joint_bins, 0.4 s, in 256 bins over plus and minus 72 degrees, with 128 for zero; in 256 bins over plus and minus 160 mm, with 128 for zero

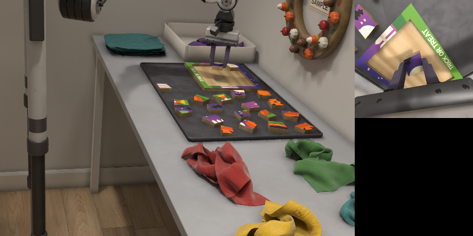R joints -66 99 100 95 82 80 90, 748 173 77, 0 0 -100, -88 48 0, 36. Torso joints 593. Base. Camera 53 -1532 663, 29 87 -41, 96 -27 11

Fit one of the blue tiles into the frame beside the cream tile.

146 122 131 85 125 130 117 65 128 128 128 128
